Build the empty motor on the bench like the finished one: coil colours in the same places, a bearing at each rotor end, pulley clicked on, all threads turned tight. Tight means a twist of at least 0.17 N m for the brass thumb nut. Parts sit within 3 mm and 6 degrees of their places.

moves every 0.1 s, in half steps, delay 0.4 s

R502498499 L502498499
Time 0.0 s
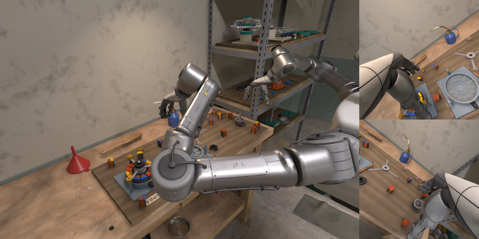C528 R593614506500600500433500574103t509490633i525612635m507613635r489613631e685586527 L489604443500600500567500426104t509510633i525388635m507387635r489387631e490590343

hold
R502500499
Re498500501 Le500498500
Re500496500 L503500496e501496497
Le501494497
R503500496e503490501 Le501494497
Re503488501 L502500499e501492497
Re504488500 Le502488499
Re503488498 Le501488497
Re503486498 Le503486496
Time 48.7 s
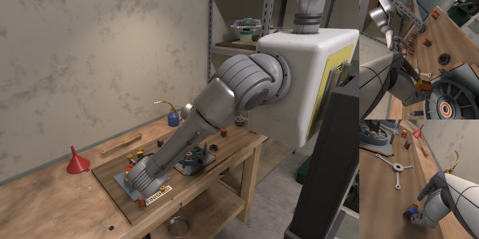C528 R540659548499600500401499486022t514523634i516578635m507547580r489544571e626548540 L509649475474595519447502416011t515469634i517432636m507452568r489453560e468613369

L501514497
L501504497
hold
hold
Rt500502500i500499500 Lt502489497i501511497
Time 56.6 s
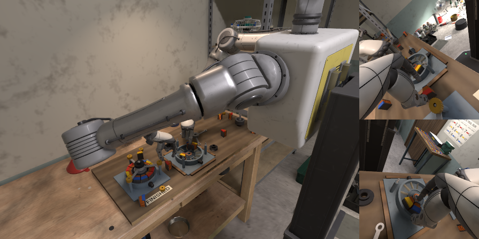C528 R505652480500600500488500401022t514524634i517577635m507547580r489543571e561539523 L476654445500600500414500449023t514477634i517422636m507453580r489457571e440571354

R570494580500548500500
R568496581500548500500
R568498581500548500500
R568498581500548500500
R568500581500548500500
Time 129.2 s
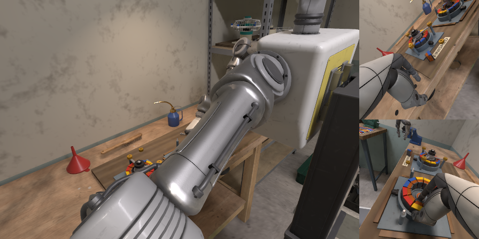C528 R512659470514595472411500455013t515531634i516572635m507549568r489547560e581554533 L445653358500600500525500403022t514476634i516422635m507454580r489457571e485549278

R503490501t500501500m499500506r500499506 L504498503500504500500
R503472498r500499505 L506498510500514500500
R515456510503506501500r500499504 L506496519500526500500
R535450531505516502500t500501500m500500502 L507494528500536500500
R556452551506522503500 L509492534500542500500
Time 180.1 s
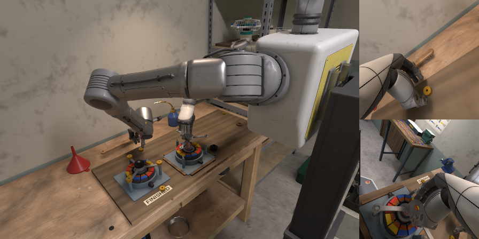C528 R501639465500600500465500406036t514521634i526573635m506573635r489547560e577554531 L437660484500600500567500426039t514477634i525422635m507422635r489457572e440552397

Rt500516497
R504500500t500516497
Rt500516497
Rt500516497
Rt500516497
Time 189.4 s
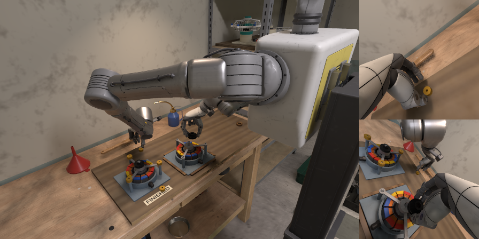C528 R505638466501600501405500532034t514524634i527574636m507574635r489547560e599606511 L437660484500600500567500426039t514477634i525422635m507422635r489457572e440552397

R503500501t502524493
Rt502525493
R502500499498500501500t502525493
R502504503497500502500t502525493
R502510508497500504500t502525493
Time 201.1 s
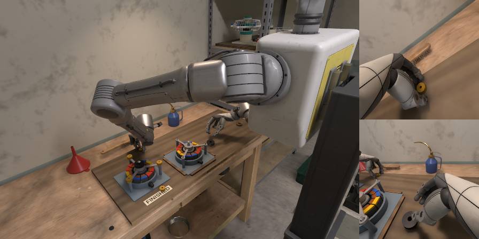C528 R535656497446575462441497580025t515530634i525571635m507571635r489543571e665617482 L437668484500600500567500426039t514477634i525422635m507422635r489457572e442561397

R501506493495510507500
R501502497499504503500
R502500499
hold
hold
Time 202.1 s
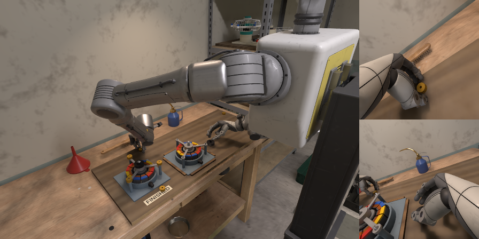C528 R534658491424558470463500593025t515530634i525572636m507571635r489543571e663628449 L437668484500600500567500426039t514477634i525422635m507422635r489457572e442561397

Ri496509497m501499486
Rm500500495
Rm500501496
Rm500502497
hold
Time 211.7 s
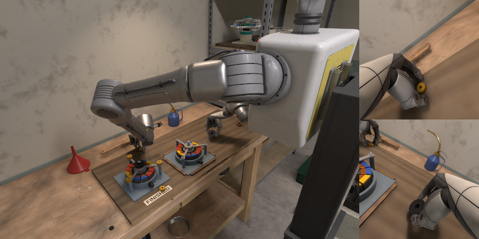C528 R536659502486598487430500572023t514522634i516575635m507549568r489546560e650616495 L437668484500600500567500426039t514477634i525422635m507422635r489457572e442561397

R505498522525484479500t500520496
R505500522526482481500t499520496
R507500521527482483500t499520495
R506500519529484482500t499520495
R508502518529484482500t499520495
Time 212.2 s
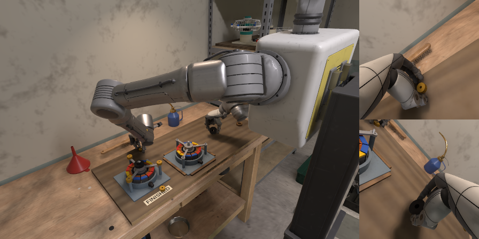C528 R538659510507599510420500560023t514522634i516574635m507549568r489546560e643611505 L437668484500600500567500426039t514477634i525422635m507422635r489457572e442561397

R506502519528484484500t499520495e482488517
R507504517529484486500t499520495e485488515
R507504517530484488500t499520496
R509506516530484488500t499520496
R510506513530484488500t499520495
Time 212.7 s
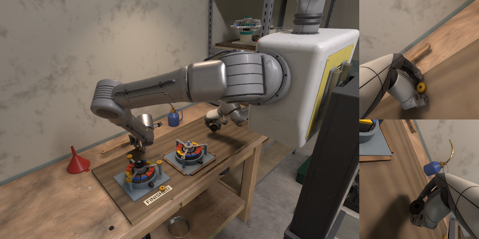C528 R540659517520591537412500547023t514522634i516575635m507549568r489546560e638608509 L437668484500600500567500426039t514477634i525422635m507422635r489457572e442561397

R509506511533484489500t499520495
R508508510531484490500t499520495
R507510508531484490500t499520495
R506512506532484491500t499520495e490498503
R505512502531484494500t499520495
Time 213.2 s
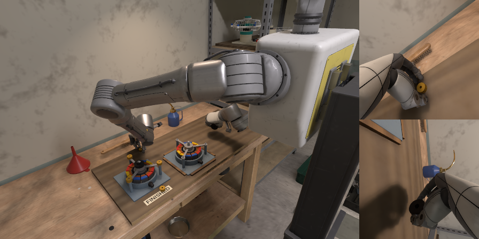C528 R542660523522574563406500533023t514522634i516574635m507549568r489546560e636606511 L437668484500600500567500426039t514477634i525422635m507422635r489457572e442561397

R504510500525486495500t498520495
R503510498519490497500t498520495
R503508498515492498500t498520495
R502506499511494499500t498520495
Rt498520495
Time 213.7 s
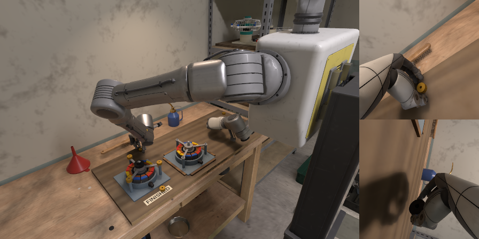C528 R543662525516551585402500518023t514522634i516575635m507549568r489546560e635606512 L437668484500600500567500426039t514477634i525422635m507422635r489457572e442561397

Rt498520495
Rt498520495
Rt498520495
R502502499t498520495
R502508499t498520495
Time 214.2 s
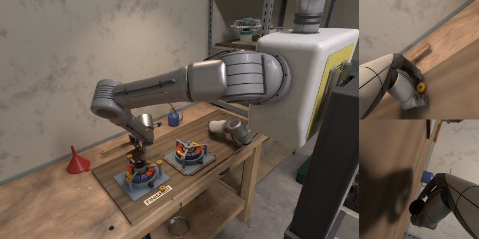C528 R543664526512542590401500513023t514522634i516575635m507549568r489546560e634607511 L437668484500600500567500426039t514477634i525422635m507422635r489457572e442561397

R501512497t498520495
R501510497t498520495
R502506499t498520495
Rt497520495
Rt497520495
Rt497520495
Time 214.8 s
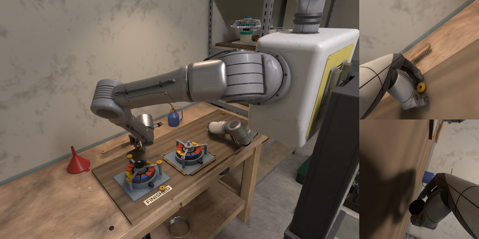C528 R543666526512542590401500513023t514522634i516575635m507549568r489546560e634608510 L437668484500600500567500426039t514477634i525422635m507422635r489457572e442561397

Rt497520495
Rt499510498i502491498
Rt500501500i500499500
Rt500499500i500501500
hold
Rt500499500i500501500
hold
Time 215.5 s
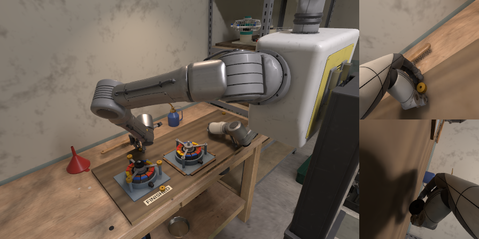C528 R543667526512542590401500513024t514522634i517575635m507549568r489546560e634608510 L437668484500600500567500426039t514477634i525422635m507422635r489457572e442561397

Rt500496500i500505500m500500501r500500501
Rt499493500i500510500m500499506r500498505
Rt499493500i500510500m500498508r500499506
Rt499496500m500498508r500499506
Rt500499500m500500506r500499506
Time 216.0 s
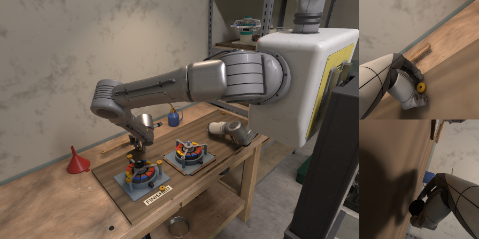C528 R543667526512542590401500513027t513519634i516577635m507549568r489546560e634608510 L437668484500600500567500426039t514477634i525422635m507422635r489457572e442561397

Ri500501500m500501504
Rr500499503
hold
Rm500500501
hold
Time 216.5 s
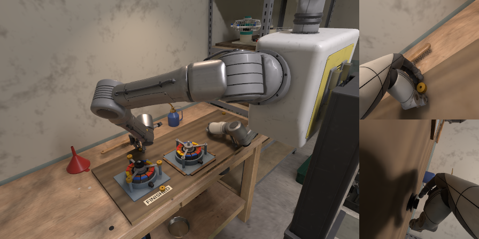C528 R543667526512542590401500513038t512512634i516588635m507547578r489544569e634608510 L437668484500600500567500426039t514477634i525422635m507422635r489457572e442561397

hold
R502482499t500501500i500499500
R502468499498500501500t500503500i500495500m500500499
R502466499481500503500t500499500i500499500m499500500e514474524
R503470498463498504500t500501500i500498500
R503476501450496505500i500502500m500500501
R503482501444496506500
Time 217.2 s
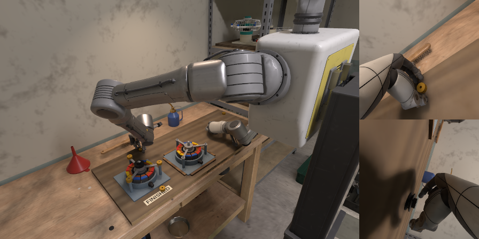C528 R543664526512543590401500513038t512513634i516588635m507547580r489543571e634608510 L437668484500600500567500426039t514477634i525422635m507422635r489457572e442561397

R503484501442496507500
R504486500442496507500e532430537
R503486501442494507500
R503488501441494505500
R503490501443496504500
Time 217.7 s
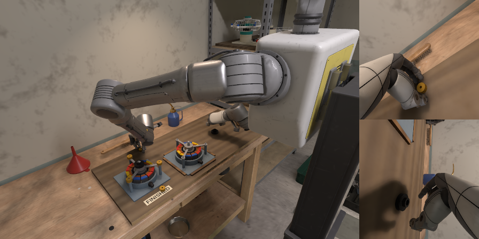C528 R543660525507574567401500511036t513514634i516587635m507547581r489543571e642598518 L437668484500600500567500426039t514477634i525422635m507422635r489457572e442561397

R503490501445496503500
R501494502454496503500
R501496502467498502500
R501498502482500501500
hold
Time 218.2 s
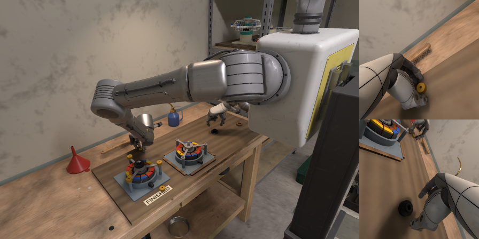C528 R544658523501598521400500506036t513514634i516587635m507547581r489543571e649580526 L437668484500600500567500426039t514477634i525422635m507422635r489457572e442561397

hold
Ri500501500
Rt499497501i501504501m500500504
Rt498490501i504508501m499505523
Rt497484500i505518500m498529546
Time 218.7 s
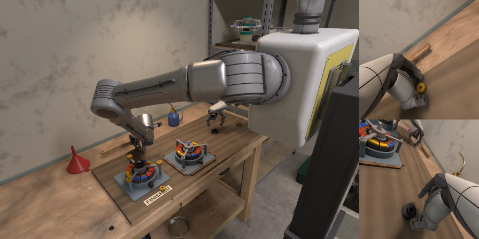C528 R543658523500600500400500505036t513514634i516587635m507547581r489543571e649570530 L437668484500600500567500426039t514477634i525422635m507422635r489457572e442561397

Rt497481498i506518499m500556546
Ri506512499m501552527
Rt499492499m502536507
Ri502504499m501516500
Rt500499500
Rt501504501i500498500m500497500
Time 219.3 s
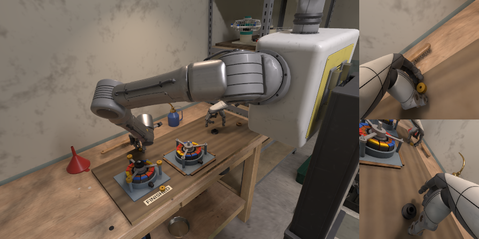C528 R543658523500600500400500505076t510498634i521605636m505575628r489543571e648570530 L437668484500600500567500426039t514477634i525422635m507422635r489457572e442561397

Rt501507500i500493500m500492500
Rt502509500i500490500m500489500
Rt502510500i500490500m500489500
Rt502510500i500490500m500489500
Rt502510500i500490500m500489500
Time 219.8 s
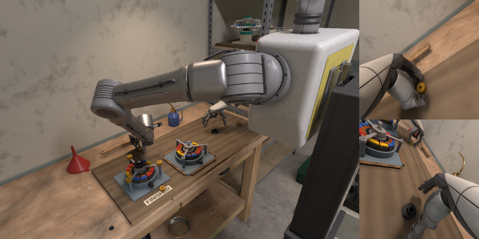C528 R543658523500600500400500505103t509491633i526611635m507611635r489543571e648570530 L437668484500600500567500426039t514477634i525422635m507422635r489457572e442561397

Rt502510500i500494500m500495500
Rt501505500i500494500m500495500
Rt500499500i500499500m501500500
Rt500504500i500497500m500497500r500500499
Rt500501500m500499500r500501500
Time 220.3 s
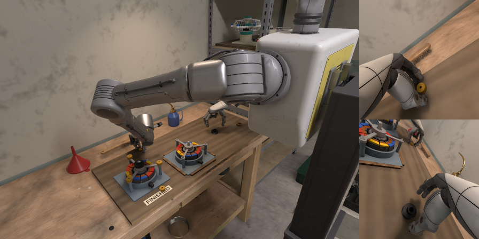C528 R543658523500600500400500505070t512507634i525594635m507593635r489543571e648570530 L437668484500600500567500426039t514477634i525422635m507422635r489457572e442561397

Rt500503500m500498500r500501500
R501500497t500510499i500494500m500495499r500500498
R500514496t500501500i500499500m500499500r500499500
R500530496t500498500i500501500
R500544496
R501548497
R501532497
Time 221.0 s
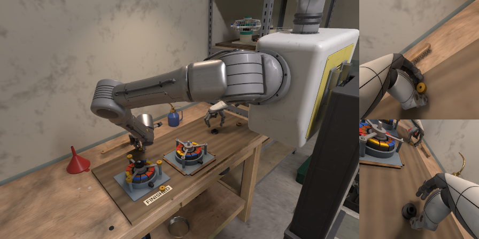C528 R543658523500600500400500505051t513519633i525585635m507586635r489544570e648570530 L437668484500600500567500426039t514477634i525422635m507422635r489457572e442561397

hold
hold
hold
Rt500502500i500498500m500498500
Rt501505500i500495500m500495500
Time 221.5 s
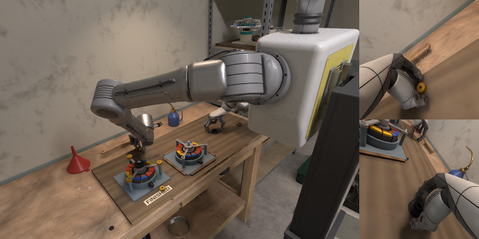C528 R543668523500600500400500505057t513515634i525588635m507587635r489543571e647578528 L437668484500600500567500426039t514477634i525422635m507422635r489457572e442561397

hold
Rt501504500i500495500m500495500
Rt501504500i500495500m500495500
Ri500495500m500495500
Rt500503500i500495500m500495500
Rt500503500i500496500m500495500
Rt500499500i500495500m500501500
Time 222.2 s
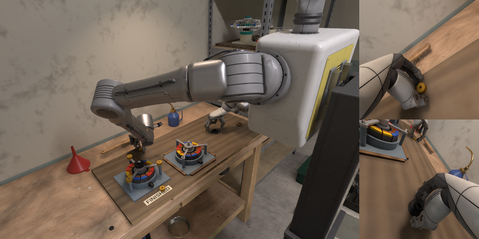C528 R543668523500600500400500505047t513519634i525582635m507582635r489543571e647578528 L437668484500600500567500426039t514477634i525422635m507422635r489457572e442561397

Rt500505499i500498499m500498499
Rt501519496i499493498m500491497r500501498
Rt503531491i498487496m499485495r500500497
R499494498t502524494i499489497m499489496r500500497
R498478497t502524494i499487497m500488496r500500497
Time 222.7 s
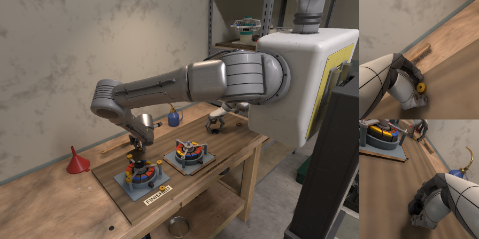C528 R543668523500600500400500505038t514521634i526576635m507577635r489543571e647578528 L437668484500600500567500426039t514477634i525422635m507422635r489457572e442561397

R495458491t502524494m500487496r500500497
R484438472t502526493i498487497r500500497
R472428454t502526493i498487497r500501497e481478515
R460430440t502529491i498486496m500486495r500501497e468488516
R455442431500502500500t503532490i498483496m500486495r500501497e456504511
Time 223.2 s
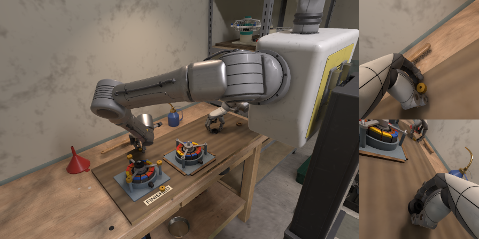C528 R543666523500600500400500505035t514524633i526575635m506575635r489543567e647577528 L437668484500600500567500426039t514477634i525422635m507422635r489457572e442561397

R450450427t503533489i498482495m500485494
R448458423t503533489r500501498
R447464422t503533489i497483495
R448468419t503533489r499502499
R446472420t503533489
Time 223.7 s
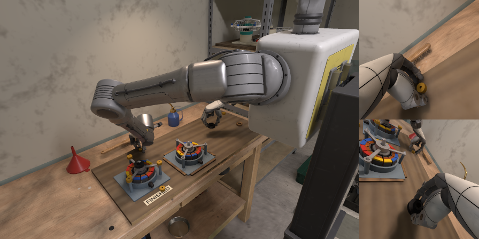C528 R535650511500600500400500506034t514525634i526575635m507574635r489544562e642574531 L437668484500600500568500426039t514477634i525422635m507422635r489457572e442561397

R445476418t503533489e412532489
R445480418t503533489e407530485
R445484418500502500500t503533489e408532478
R446490420t503533489e410534470
R450498422t503533489e414532465
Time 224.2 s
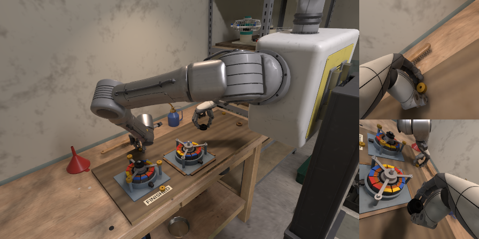C528 R521641491500600500400500506034t514525634i526575635m507574635r489547560e625582530 L437668484500600500567500426039t514477634i525422635m507422635r489457572e442561397

R461506437t503533489e434528468
R471510456t503533489e456522474
R487508477t503533489e478512485
Rt503533489e495504496
R504500500t503533489
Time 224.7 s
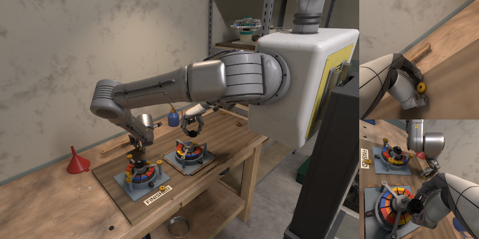C528 R506638470500600500400500507034t514525634i526575635m507574635r488547560e601591524 L436668484500600501567500426039t514477634i525422635m507422635r489457572e442561397

Rt503533489
Rt503533489
Rt503533489
R503498501t503533489
Rt503533489
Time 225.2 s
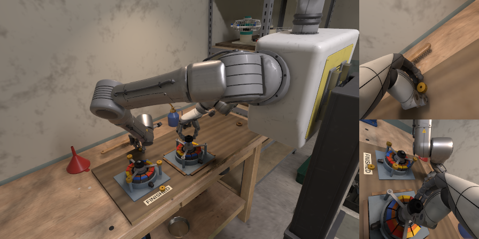C528 R502640464500600500400500507034t514525634i526575635m507574635r488547560e595594520 L436668484500600501567500426039t514477634i525422635m507422635r489457572e442561397

Rt503533489
Rt503533489
Rt503533489
Rt503533489
R501502502499500503500t503533489
R501510506496500505500t503533489
R501510506496500505500t503533489m499485495
R502504503t503533489
R503504501t503533489
R502510499498500501500t503533489
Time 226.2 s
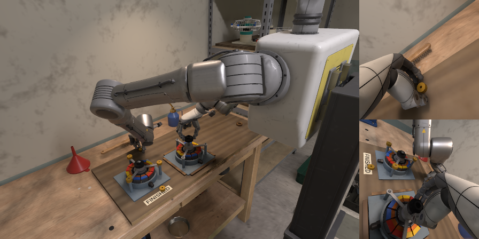C528 R502640464499600500400499507034t514525634i526575635m507574635r488547560e595595520 L436668484501600501567500426039t514477634i525422635m507422635r489457572e442561397

R501516497t503533489
R502518499t503533489
R502518499t503533489
R503516498t503533489
R503512498t503533489
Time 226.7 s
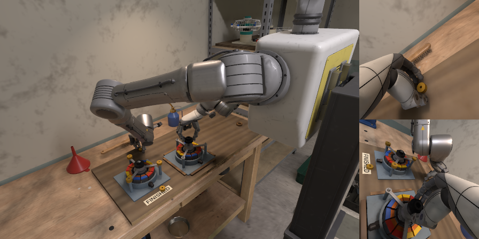C528 R501643465497600497400497507033t514525634i526575635m507574635r488547560e598596519 L436668484501600501567500426039t514477634i525422635m507422635r489457572e442561397

R502510499t503533489
R502506499t503533489
Rt503533489
Rt503533489
Rt502533489
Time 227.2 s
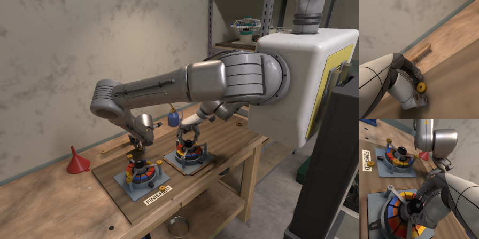C528 R501648465497600497400497507033t514525634i526575635m507574635r488547560e600599518 L436668484500600501567500426039t514477634i525422635m507422635r489457572e442561397

Rt502533489
Rt501517496i499491498m500492498
Rt500499500i500499500m500499500
Ri500501500m500501500
hold
Rt500501500i500501500m500501500
Rt500500499i500501500m500501500
Rt499496500i500505500m500505500
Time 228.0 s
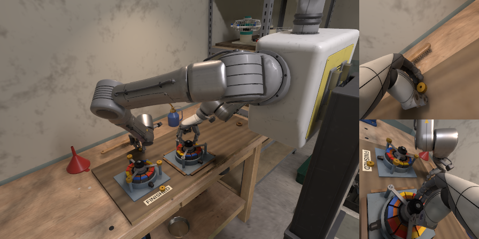C528 R501648465497600497400497507036t514523634i526576635m507575635r488547560e600599518 L436668484500600501567500426039t514477634i525422635m507422635r489457572e442561397

Rt499494500i500507500m500508500r500498505
Rt499496501i500505500m500506500r500499505
Rt500499500r501499506
R502490499502500499500t500501500r501499506
R500478496505500497500e475480509
R499474494506500494500r500499504e473478508
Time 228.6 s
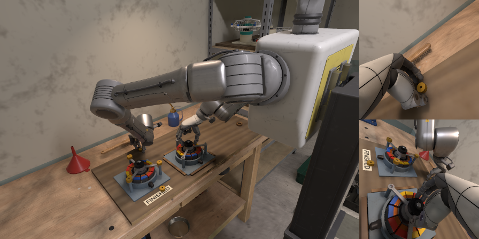C528 R501649465497600497400497507046t513519634i526581635m507581635r488546561e600599517 L436668484500600501567500426039t514477634i525422635m507422635r489457572e442561397

Re483488503
hold
hold
R504498500
Rt500503500i500496500m500497500
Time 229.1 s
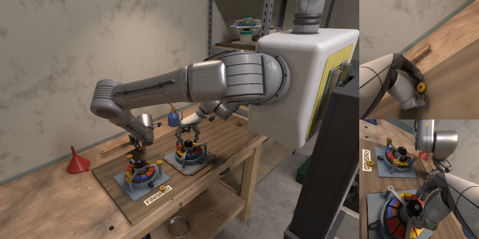C528 R501645465499600500400499507049t513518634i526583635m507583635r489544570e596597518 L436668484500600500567500426039t514477634i525422635m507422635r489457572e442561397

R503500498t501505500i500495500m500495500
R503502498i500495500m500495500
Rt501504500i500495500m500495500
Rt501503500i500495500m500495500
Rt500503500i500495500m500495500
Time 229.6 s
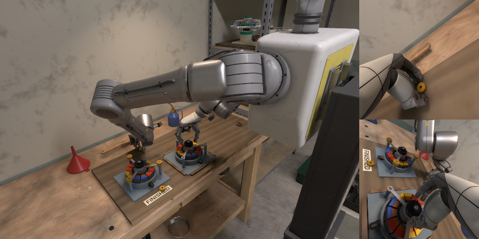C528 R501645465500600500400500507048t513519634i526583635m507583635r489544571e596596518 L436668484500600501567500426039t514477634i525422635m507422635r489457572e442561397

Rt500503500i500495500m500495500
Rt500503500i500495500m500495500
Rt501503500i500495500m500500499
Rt501504501i500495500m500501500
Ri500495500m500501500
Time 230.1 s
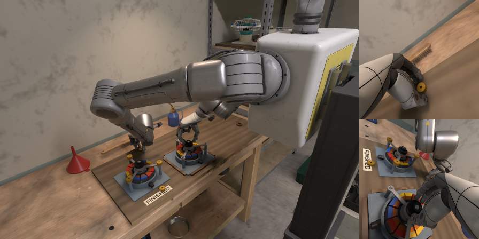C528 R501645464500600500400500507033t514525634i526574635m507574635r489544571e596597518 L436668484501600501567500426039t514477634i525422635m507422635r489457572e442561397

Rt501504500i499499500
Rt501506500
R503504498t501507498i499495498m500497499
R502508499t502517495i499488497m500492497r500500497
R502512499t503528489i498483494m499486494
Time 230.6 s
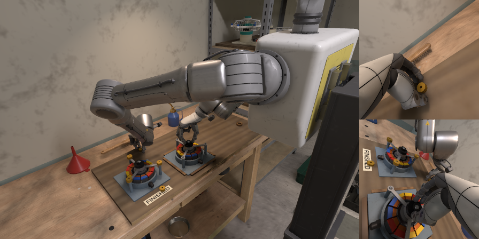C528 R501645464500600500400500507025t515530635i526568636m507573635r489544571e596597518 L436668484501600501567500426039t514477634i525422635m507422635r489457572e442561397

R504518500t504532488i497482494m499485494r500500497
R504522500500500500500t504532487r500500497
R504528500t504532487r500500497
R504532500t504532487r500500497
R504534500t504532488r500501497
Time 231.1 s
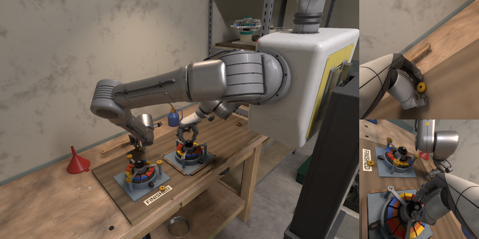C528 R501646464499600500400499507022t515531634i526567636m507573635r489544569e596597518 L437668484500600501567500426039t514477634i525422635m507422635r489457572e442561397

Rt504532488r500501497
Rt504532488r500501497
Rt504532488r500501497
Rt504532488
Rt504532488r500501499
